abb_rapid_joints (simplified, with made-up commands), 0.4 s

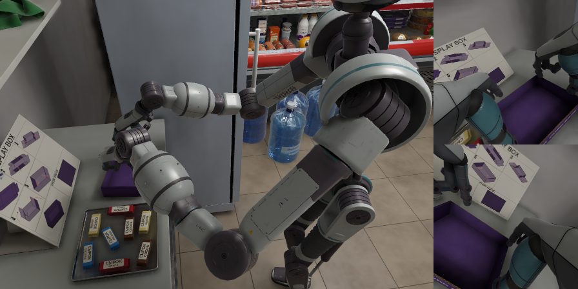R joints 46 17 -31 88 20 -77 19, 794 -93 73, 0 0 -100, 98 18 0, 54, tips 21 8 153, 21 109 154, 9 54 93. L joints 50 30 -43 96 35 -70 41, 758 88 103, -1 -20 -98, -100 9 0, 81, tips 21 10 153, 21 -128 153, 9 -54 93. Torso joints 556. Base. Camera 276 881 948, 12 -75 -65, -99 -15 -1
T_ROB_R: MoveAbsJ [45.9,17.0,-30.6,88.2,20.4,-76.5,19.3], v10, fine, tool0;
T_ROB_R: g_MoveTo 53.6;
T_ROB_R: Set_thumb [21.3,7.7,153.1];
T_ROB_R: Set_index [21.4,109.1,153.9];
T_ROB_R: Set_middle [8.6,54.2,93.3];
T_ROB_L: MoveAbsJ [50.2,30.2,-42.8,96.4,34.7,-70.4,41.2], v10, fine, tool0;
T_ROB_L: g_MoveTo 80.9;
T_ROB_L: Set_thumb [21.1,10.3,152.8];
T_ROB_L: Set_index [21.1,-127.9,153.3];
T_ROB_L: Set_middle [8.6,-54.0,93.4];
Set_torso [555.9];
Set_base [0.0,0.0,0.0];

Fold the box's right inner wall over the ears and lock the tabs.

T_ROB_R: MoveAbsJ [46.1,17.1,-30.1,88.8,21.0,-77.4,19.6], v10, fine, tool0;
T_ROB_R: g_MoveTo 52.6;
T_ROB_R: Set_thumb [21.8,8.8,153.2];
T_ROB_R: Set_index [21.4,111.1,154.9];
T_ROB_R: Set_middle [8.1,54.3,93.2];
T_ROB_L: MoveAbsJ [49.5,31.8,-41.5,96.7,34.1,-70.8,42.6], v20, fine, tool0;
T_ROB_L: Set_thumb [21.1,10.0,152.9];
T_ROB_L: Set_index [21.1,-125.2,154.0];
T_ROB_L: Set_middle [8.6,-53.9,93.4];
